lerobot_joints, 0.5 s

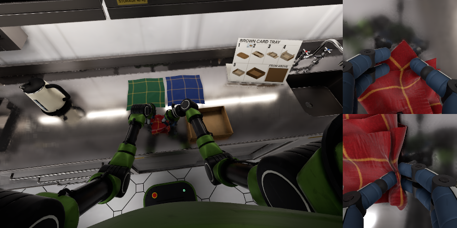R joints -8 8 75 50 -74 94, 518 -57 27, 2 17 -98, -13 -98 -17, 0, tips 0 -11 145, 12 5 147, -12 5 146. L joints -17 11 73 13 -46 159, 568 52 23, -1 1 -100, 85 -53 -1, 26, tips 0 22 145, 12 -20 146, -12 -21 146. Torso joints 840. Base. Camera 99 -10 928, 48 -7 -88, -15 -99 0
{"right_j1.pos": -7.6, "right_j2.pos": 8.2, "right_j3.pos": 74.6, "right_j4.pos": 50.4, "right_j5.pos": -73.8, "right_j6.pos": 94.4, "right_grip.pos": 0, "right_thumb_x.pos": 0.0, "right_thumb_y.pos": -10.6, "right_thumb_z.pos": 144.8, "right_index_x.pos": 11.5, "right_index_y.pos": 5.4, "right_index_z.pos": 146.7, "right_middle_x.pos": -11.5, "right_middle_y.pos": 5.3, "right_middle_z.pos": 146.4, "left_j1.pos": -17.2, "left_j2.pos": 11.3, "left_j3.pos": 72.7, "left_j4.pos": 13.2, "left_j5.pos": -46.0, "left_j6.pos": 159.0, "left_grip.pos": 20, "left_thumb_x.pos": 0.0, "left_thumb_y.pos": 22.1, "left_thumb_z.pos": 145.5, "left_index_x.pos": 11.5, "left_index_y.pos": -20.4, "left_index_z.pos": 146.3, "left_middle_x.pos": -11.5, "left_middle_y.pos": -20.6, "left_middle_z.pos": 146.3, "t1.pos": 840.1, "forward.pos": 0.0, "left.pos": 0.0, "turn_left.pos": 0.0}

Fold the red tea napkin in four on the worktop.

{"right_j1.pos": -7.6, "right_j2.pos": 8.2, "right_j3.pos": 74.6, "right_j4.pos": 50.4, "right_j5.pos": -73.8, "right_j6.pos": 94.4, "right_grip.pos": 0, "right_thumb_x.pos": 0.0, "right_thumb_y.pos": 18.3, "right_thumb_z.pos": 127.8, "right_index_x.pos": 11.5, "right_index_y.pos": -18.3, "right_index_z.pos": 133.2, "right_middle_x.pos": -11.5, "right_middle_y.pos": -18.5, "right_middle_z.pos": 133.2, "left_j1.pos": -17.3, "left_j2.pos": 12.1, "left_j3.pos": 70.4, "left_j4.pos": 12.7, "left_j5.pos": -45.2, "left_j6.pos": 159.6, "left_grip.pos": 21, "left_thumb_x.pos": 0.0, "left_thumb_y.pos": 22.3, "left_thumb_z.pos": 145.5, "left_index_x.pos": 11.5, "left_index_y.pos": -21.2, "left_index_z.pos": 146.1, "left_middle_x.pos": -11.5, "left_middle_y.pos": -20.9, "left_middle_z.pos": 146.2, "t1.pos": 840.1, "forward.pos": 0.1, "left.pos": 0.1, "turn_left.pos": 0.0}
